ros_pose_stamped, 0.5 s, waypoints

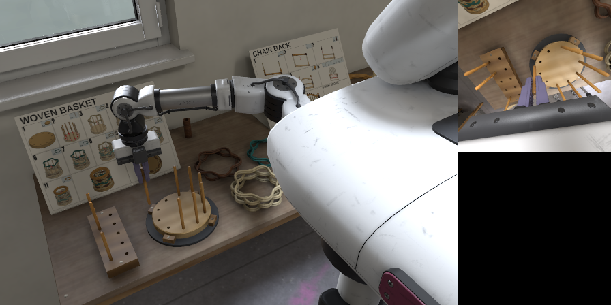R 761 241 160, 0 0 -100, -10 -100 0, 7. Base. Camera -59 389 813, 72 -36 -59, -47 -88 -5
pose: {position: {x: 0.7608, y: 0.2413, z: 0.1605}, orientation: {x: -0.999, y: 0.049, z: 0.000, w: 0.002}}
gripper: {position: 0.0071}
base: {forward: 0.0000, left: 0.0000, turn_left: 0.000}

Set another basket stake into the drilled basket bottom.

pose: {position: {x: 0.7860, y: 0.1868, z: 0.1405}, orientation: {x: -0.999, y: 0.050, z: 0.002, w: -0.002}}
gripper: {position: 0.0001}
